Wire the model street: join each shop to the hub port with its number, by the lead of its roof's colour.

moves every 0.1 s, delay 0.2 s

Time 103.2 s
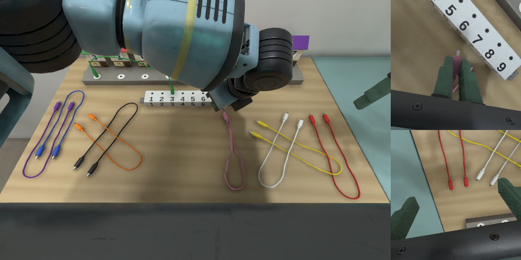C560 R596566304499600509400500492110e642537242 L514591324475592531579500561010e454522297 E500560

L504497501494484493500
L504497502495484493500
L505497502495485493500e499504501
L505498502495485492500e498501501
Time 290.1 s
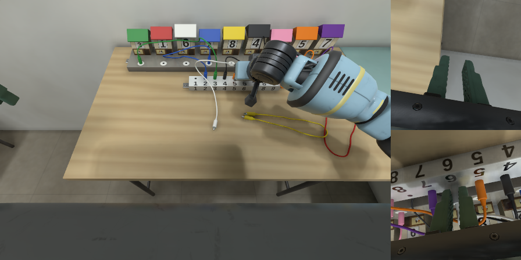C560 R540599361500575566400500500010e604567282 L401566306500600509400500509020e356530241 E500560

R499496499
Re500495502
hold
hold
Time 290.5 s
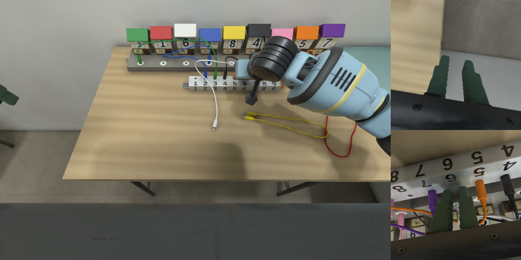C560 R540599361500577564400500500010e604566283 L401566306500600509400500509020e356529241 E500560

R500500500
hold
hold
hold
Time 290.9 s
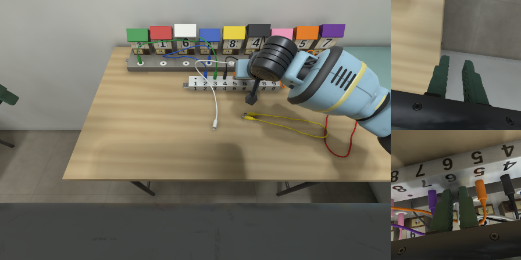C560 R540599361500577564400500500010e604566283 L401566306500600509400500509020e356529241 E500560

R500500499500500500510
hold
hold
hold
hold
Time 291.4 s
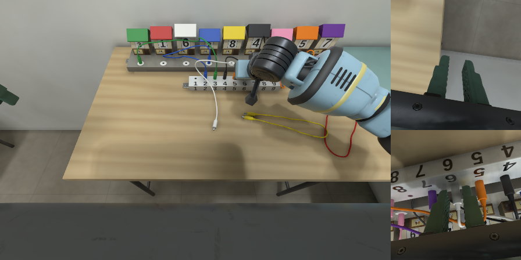C560 R540599361500577564400500500020e604566283 L401566306500600509400500509020e356529241 E500560

hold
R499489489
R499476477
R500465473
R499460474499500500500
R498459478495501500500e501479507
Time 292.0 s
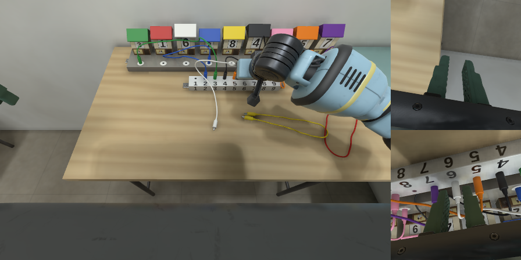C560 R540592355500576565400500500020e607564282 L401566306500600509400500509020e356529241 E500560

R496463482491502500500e494477512
R493478487487503501500
R492495492484503501500
R492502496482503501500
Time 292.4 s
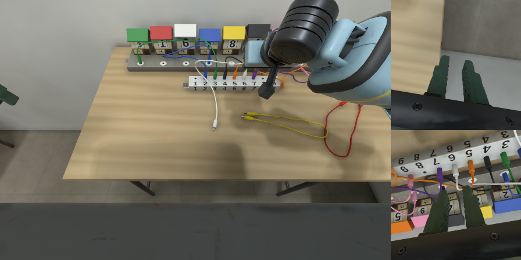C560 R539575345501583555400500502020e605556286 L401566306500600509400500509020e356529241 E500560

R491504496482504501500e483488512
R491503495482504501500e485483511
R492503495483503501500e486483510
R492503495483503502500e486484509
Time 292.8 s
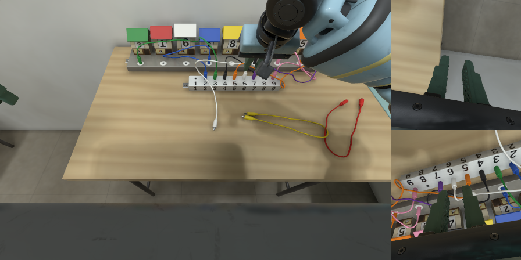C560 R535577343502594534400500507020e598551291 L401566306500600509400500509020e356529241 E500560

R491502495483504502500e486485508
R491501495483503502500e486485507
R491502495482503502500e484487507
R491502495482504503500e484490506
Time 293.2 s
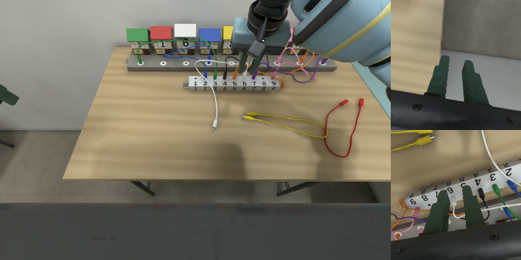C560 R532578341501600508401500512020e592544295 L401566306500600509400500509020e356529241 E500560

R491503495483504503500e482490507
R491503496484503503500e482491506
R491504496483503503500e481493505
R491505495483503503500e480496505
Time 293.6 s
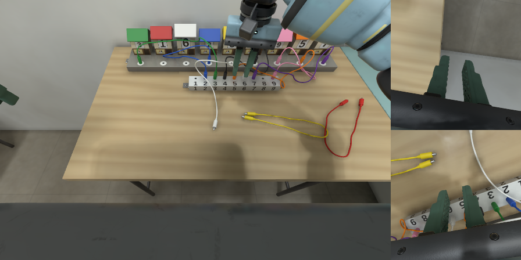C560 R528579339497598481401500517020e584540297 L401566306500600509400500509020e356529241 E500560

R491504495483503504500e480496504
R490503496484504504500e478497504
R490504496484504504500e475502504
R491509494483503504500e473507503
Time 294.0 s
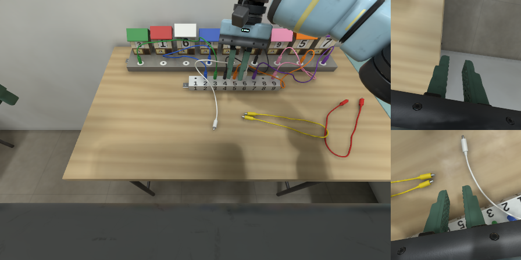C560 R524581337490590457402500521020e575538299 L401566306500600509400500509020e356529241 E500560

R492514493483503504500e473512501
R493519492487503504500e481515501
R495522492490502503500e488515498
R498515495
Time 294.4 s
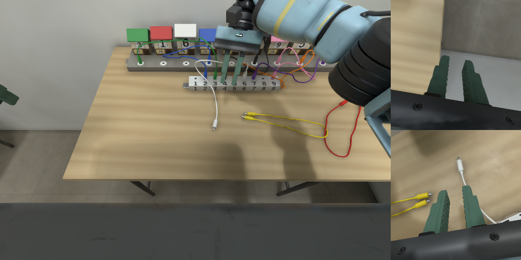C560 R520585334483575437403500526020e564543300 L401566306500600509400500509020e356529241 E500560

R500506498498501500500
hold
R500500500
R499500499501499500504e498497499 Le500495499
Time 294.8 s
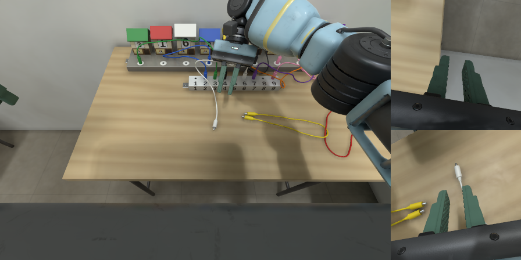C560 R519590332480570432404500528020e563545300 L401566306500600509400500509020e356529241 E500560

R496503492e508499499
R493507483500498500500e519503498
R492512475500498499500
R490511473500497500500
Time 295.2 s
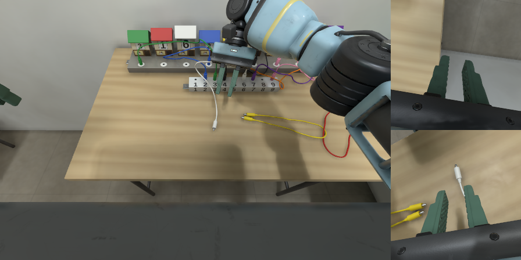C560 R517594329482571432403500526024e566547300 L401568306500600509400500509020e356530241 E500560

R491515476
R493520482500499500500
R497523489500499500500
R499521495
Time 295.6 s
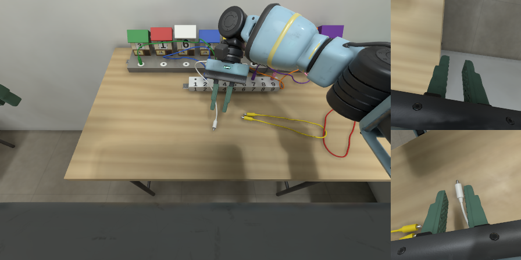C560 R514599319484571431403500523024e573552299 L401567306500600509400500509020e356530241 E500560

R500517498
R499512499
hold
R500502500
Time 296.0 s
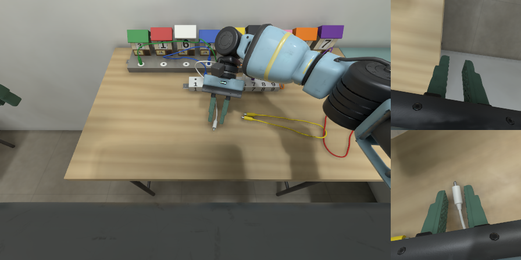C560 R513608317484571431403500523024e573556298 L401567306500600509400500509020e356530241 E500560

hold
hold
R500499500500500500476
hold
hold
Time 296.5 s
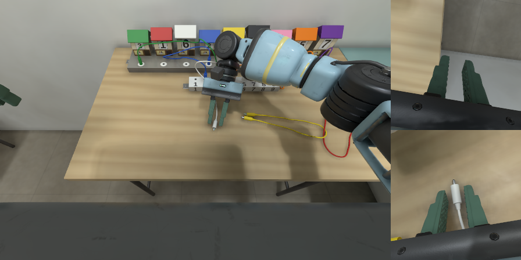C560 R513608317484571431403500523022e573556298 L401567306500600509400500509020e356530241 E500560

R500500500
hold
hold
R500486501
R499472502501500499500e503482503
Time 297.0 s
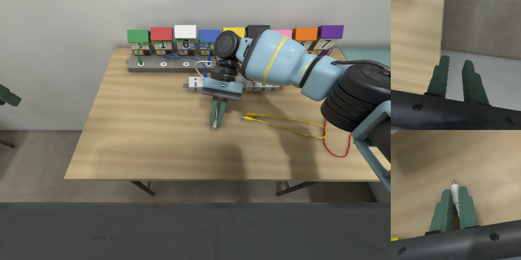C560 R513608317484571431403500523010e573556298 L401567306500600509400500509020e356530241 E500560

R496465509506499498500e500473504
R494468516512498497500
R492476522515498497500
R492485524516497497500
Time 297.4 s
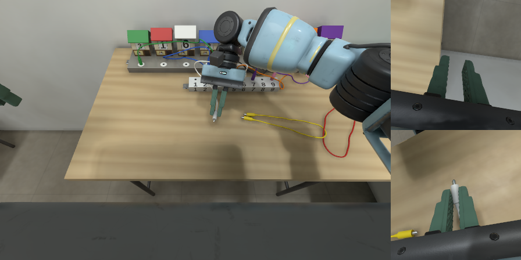C560 R512595321487577438402501521010e573546299 L401568306500600509400500509020e356530241 E500560

R492491524517497496500
R491492525517498496500
R491492525517497497500
R491492525518497497500
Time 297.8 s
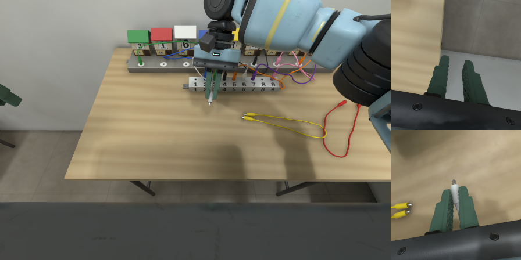C560 R508590331493591459402501518010e568539300 L401568306500600509400500509020e356530241 E500560

R491492525518497497500
R491492525517497498500e491485500
R491493525517498498500e493486499
R492494525518498498500e495487499
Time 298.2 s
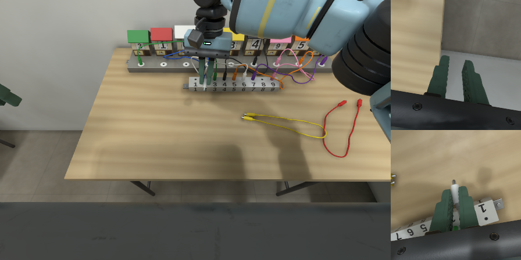C560 R503586344499599487401501513010e563532300 L401568306500600509400500509020e356530241 E500560

R491496525518497498500e494490499
R491496525518497498500e493493500
R491497525517497498500
R491496525517497498500
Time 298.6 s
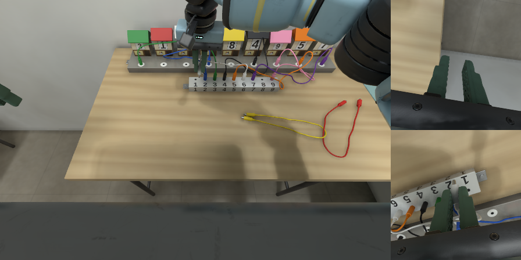C560 R500584353501599510400500510010e560528300 L401568306500600509400500509020e356530241 E500560

R491497525518498499500
R491497525518498499500
R491497525518497499500
R490496525518497499500
